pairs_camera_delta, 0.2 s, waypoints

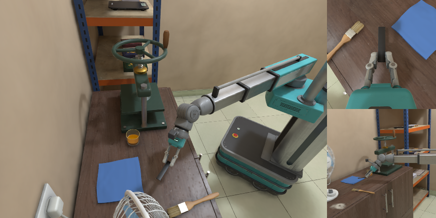R 19 194 688, -38 92 -8, -89 -34 30, 16. Camera 1407, 6 -76 -65

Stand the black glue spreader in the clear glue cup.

position x=+1 y=-20 z=-18 rotation rx=+0.3 ry=+0.1 rz=-0.1 grip=-16
